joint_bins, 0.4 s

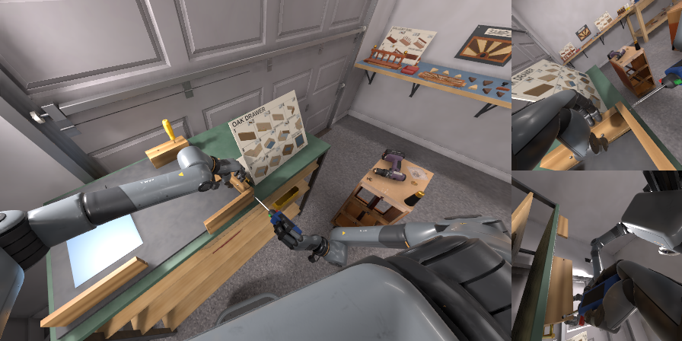R joints 3 67 -66 87 -146 -83 127, 334 -200 45, 93 36 9, -34 74 58, 36, tips 17 20 123, 26 71 125, 6 75 125, -14 68 121. L joints 65 39 -80 101 63 -36 14, 538 -88 99, 1 -9 -100, -40 91 -9, 30, tips 17 -24 123, 26 -70 125, 6 -72 124, -15 -70 121. Torso joints 722. Base. Camera 117 -25 635, 63 -22 -75, -33 -94 0

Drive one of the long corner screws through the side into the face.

129 127 128 128 128 129 128 58 128 128 128 128 128 128 128 128 128 128 128 128 128 128 128 128 128 128 128 95 128 128 128 128 127 128 128 129 128 128 128 128 128 128 128 128
